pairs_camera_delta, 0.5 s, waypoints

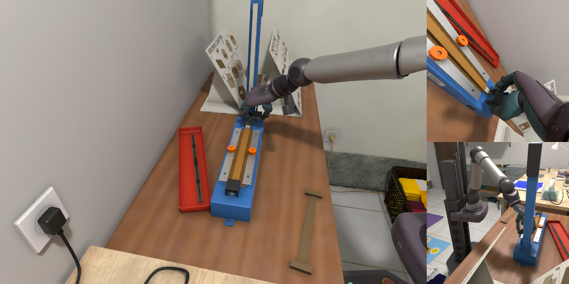R 147 -89 924, 9 48 87, -98 -11 17, 29, tips 15 24 124, 24 68 126, 6 68 125, -10 42 56, -22 42 51. Base. Camera 596, -4 -81 -59

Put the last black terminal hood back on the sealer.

position x=-25 y=+12 z=+26 rotation rx=+0.0 ry=+0.4 rz=+0.6 grip=-14 thumb thumb_x=+2 thumb_y=+22 thumb_z=-6 index index_x=-1 index_y=-10 index_z=-3 middle middle_x=+0 middle_y=-10 middle_z=-4 ring ring_x=+1 ring_y=-1 ring_z=+1 little little_x=+1 little_y=-1 little_z=+1 | base forward=+0 left=+0 turn_left=+0.0
